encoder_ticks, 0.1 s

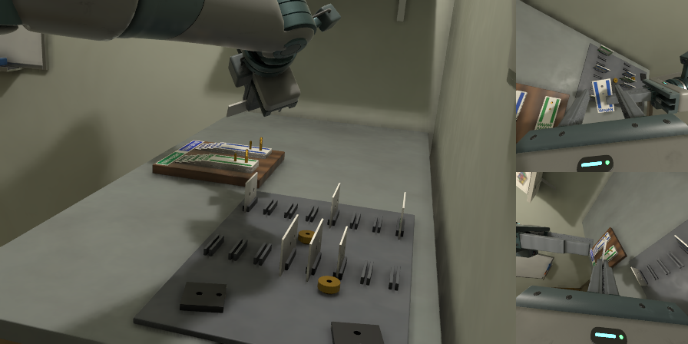R joints 80 73 -88 104 -41 49 0, 585 -284 180, 20 83 -51, 24 -55 -80, 1. L joints 99 3 -95 90 -96 52 -96, 614 -248 216, 24 -55 -80, -21 -84 51, 63. Torso joints 782. Base. Camera 292 -1109 338, 33 89 -30, 94 -33 6
2963,2880,1051,3229,1584,2609,2044,1,3179,2083,970,3074,959,2637,957,63,782,0,0,2048

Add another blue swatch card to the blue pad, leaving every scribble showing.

2963,2879,1051,3228,1584,2609,2043,0,3167,2073,966,3061,946,2626,963,63,782,0,0,2048
